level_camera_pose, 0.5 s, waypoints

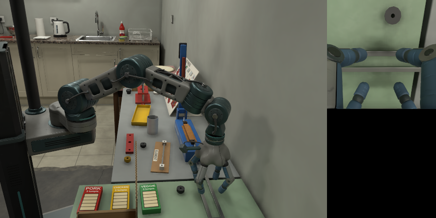R 172 554 701, 0 100 0, 63 0 78, 72, tips 0 -46 158, 46 0 157, 0 46 158, -46 0 158. Base. Camera 608, 1 39 92, 100 -3 0
R543639425500600500563500578072t500500500i500500500m500500500r500500500 B500500500

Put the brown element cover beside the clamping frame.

R542631435500600500547500588041t500518500i483500500m500483500r519500500
